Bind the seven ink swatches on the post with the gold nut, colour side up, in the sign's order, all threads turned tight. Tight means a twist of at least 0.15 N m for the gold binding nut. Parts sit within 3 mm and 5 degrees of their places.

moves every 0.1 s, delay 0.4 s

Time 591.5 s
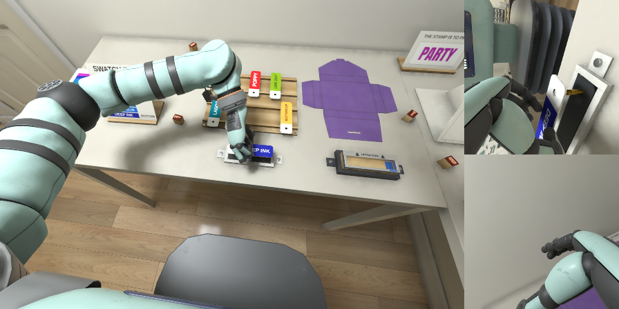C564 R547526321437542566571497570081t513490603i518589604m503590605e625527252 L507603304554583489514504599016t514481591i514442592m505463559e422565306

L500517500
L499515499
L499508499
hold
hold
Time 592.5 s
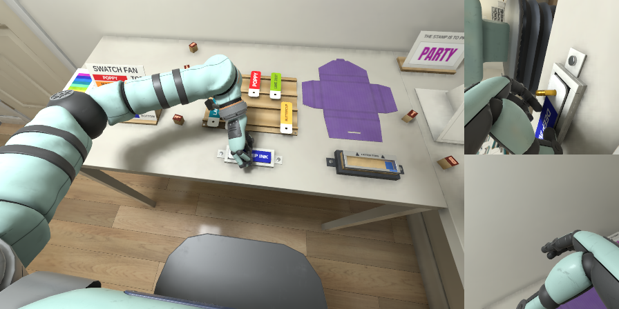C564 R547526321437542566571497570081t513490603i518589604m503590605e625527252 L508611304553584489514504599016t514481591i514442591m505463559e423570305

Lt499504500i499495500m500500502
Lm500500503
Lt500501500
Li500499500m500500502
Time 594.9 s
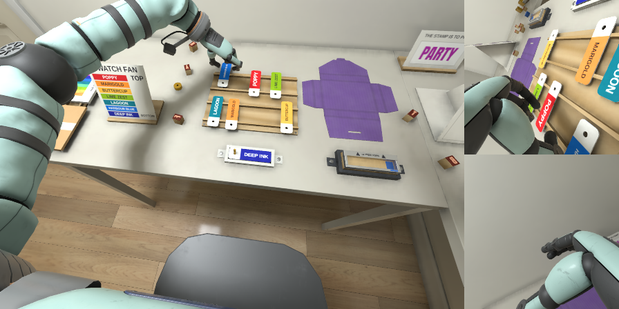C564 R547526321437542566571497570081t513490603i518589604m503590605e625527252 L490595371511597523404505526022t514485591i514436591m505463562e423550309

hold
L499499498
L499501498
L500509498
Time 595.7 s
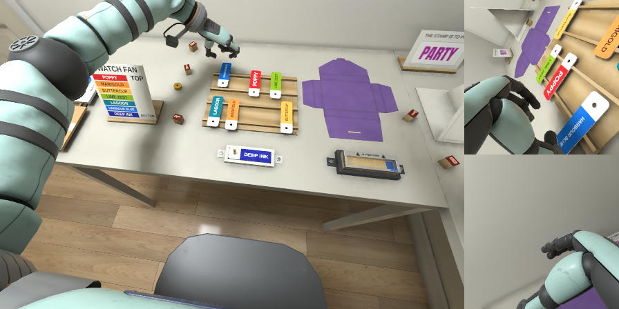C564 R547526321437542566571497570081t513490603i518589604m503590605e625527252 L488598378507597522401504513022t514485591i514436591m505463562e427550310

L499517499
L500509498
hold
L499498498
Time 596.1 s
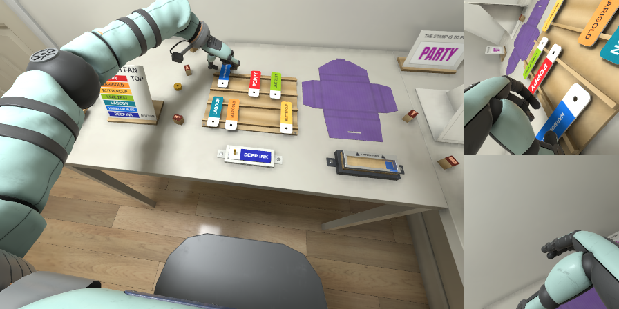C564 R547526321437542566571497570081t513490603i518589604m503590605e625527252 L488608378507597522401504513022t514485591i514436591m505463562e429555310

hold
Lt500497500i500503500
Lt501495500i501505500
hold
L500498498i501505500
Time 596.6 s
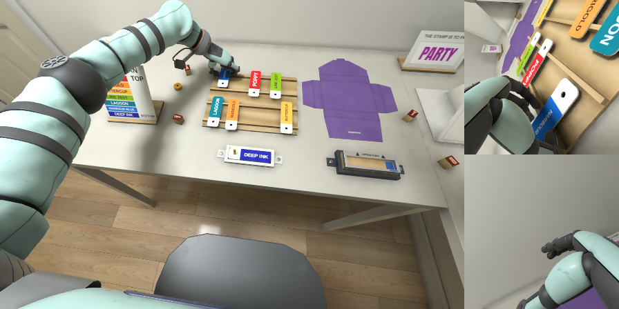C564 R547526321437542566571497570081t513490603i518589604m503590605e625527252 L488611378507597522401504513022t513485591i514436591m505463562e430557310

Lt500498500i500505500
Lt500502500i500501500
Lt500500499i500501499m500500499
Lt500498499i500503499m500500497
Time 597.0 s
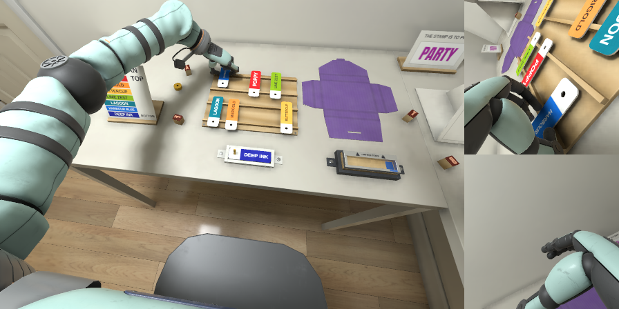C564 R547526321437542566571497570081t513490603i518589604m503590605e625527252 L489611378507597522401504513016t514481591i514442592m505463562e430557310

hold
hold
L499497498m500500499
L500486496500501500500m500500499
L501476491500504500500
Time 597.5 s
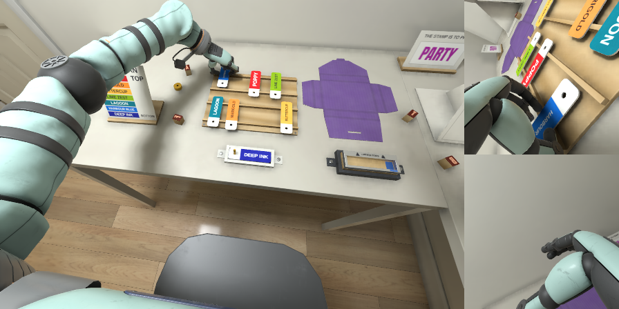C564 R547526321437542566571497570081t513490603i518589604m503590605e625527252 L489611378507597522401504513016t514482591i514442592m505463560e430557310

L505479476500514500500
L508487460500524500500
L510494451500530500500e492500498
L512498446499533500500e496501499
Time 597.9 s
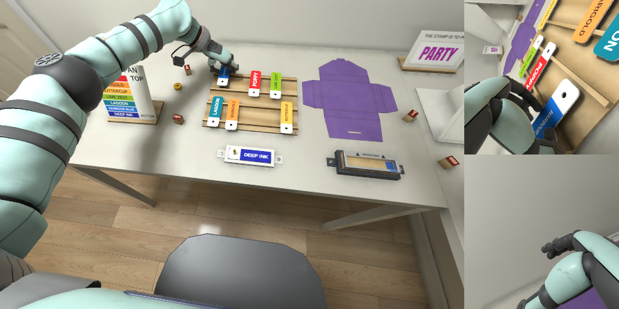C564 R547526321437542566571497570081t513490603i518589604m503590605e625527252 L489606376507597522401504516016t514481591i514442592m505463559e427554310

L512499444499534500500e500503500
L513500444499534500500
L513499445499534500500
L513500444499535500500
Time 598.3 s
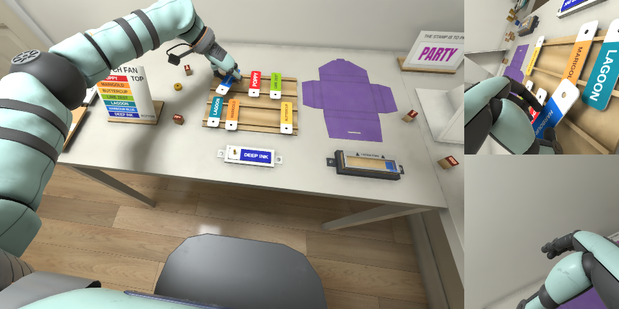C564 R547526321437542566571497570081t513490603i518589604m503590605e625527252 L494603357516597518416503555016t514481591i514442592m505463558e422554309

L513500444499535500500
L513500445499534500500e519500504
L512499449499531500500
L510499455499528500500
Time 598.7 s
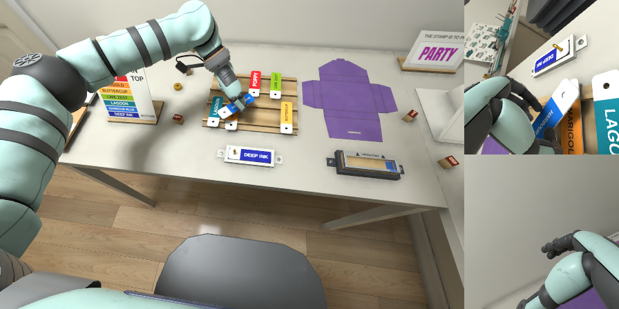C564 R547526321437542566571497570081t513490603i518589604m503590605e625527252 L500603332522597508454503589016t514481591i514442592m505463558e423555309

L507499467499521500500
L505499478499514500500
L502499488500507500500
L500499496500502500500
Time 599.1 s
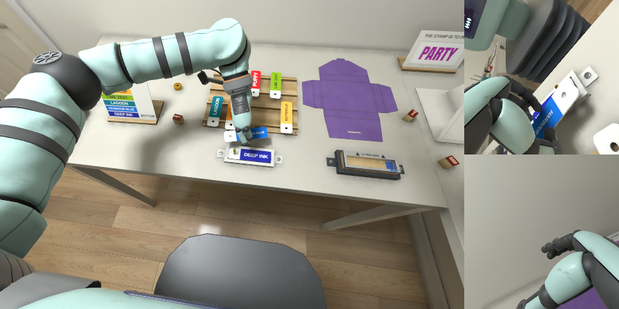C564 R547526321437542566571497570081t513490603i518589604m503590605e625527252 L505603310523597497500503600016t514481591i514442592m505463558e430555310

hold
L499499499
hold
hold
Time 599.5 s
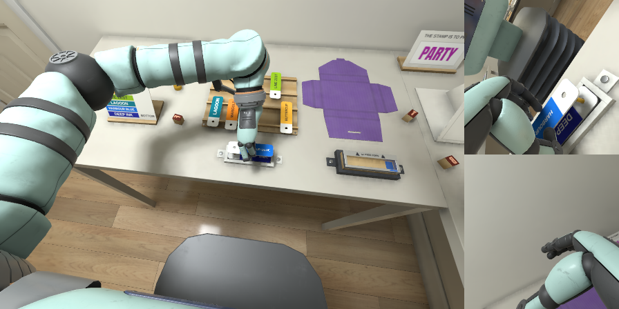C564 R547526321437542566571497570081t513490603i518589604m503590605e625527252 L507603304522597494513504599016t514481591i514442592m505463558e434555311

L499506499499500501500
L499514499499501501500
L499516499
L499515499
L499508499
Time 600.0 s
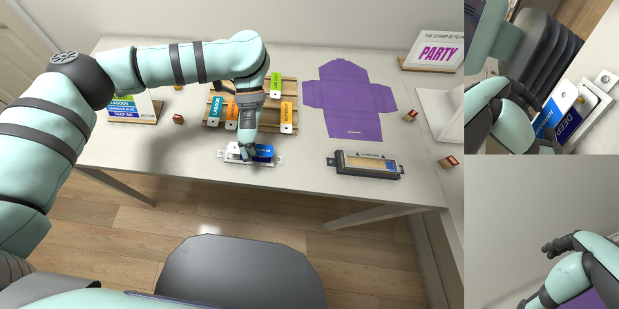C564 R547526321437542566571497570081t513490603i518589604m503590605e625527252 L507606304521597493513505599016t514481591i514442592m505463558e434556310

hold
L499499499
hold
hold
